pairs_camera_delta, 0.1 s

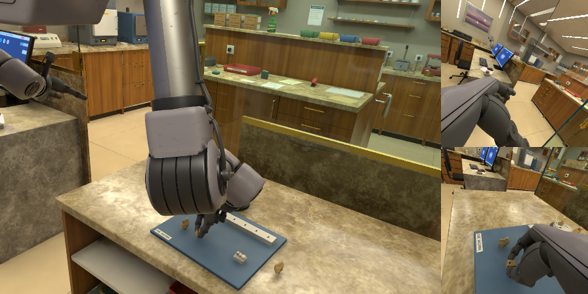R -53 221 868, -39 90 22, -19 -31 93, 2, tips 13 33 124, 21 56 125, 5 43 71, -11 40 63, -27 38 57. L -451 -167 988, 50 21 84, 77 33 -54, 96, tips 15 12 123, 26 -105 124, 5 -106 125, -16 -106 122, -40 -102 103. Base. Camera 580, 9 -92 -39

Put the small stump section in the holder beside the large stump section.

R: position x=+0 y=-1 z=+0 grip=-2 thumb thumb_x=+4 thumb_y=+15 thumb_z=-5 index index_x=-1 index_y=-13 index_z=-5 middle middle_x=+0 middle_y=+0 middle_z=-2 ring ring_x=+0 ring_y=+0 ring_z=-3 little little_x=+0 little_y=+0 little_z=-2 | L: position x=+0 y=+0 z=+0 | base forward=+0 left=+0 turn_left=+0.0
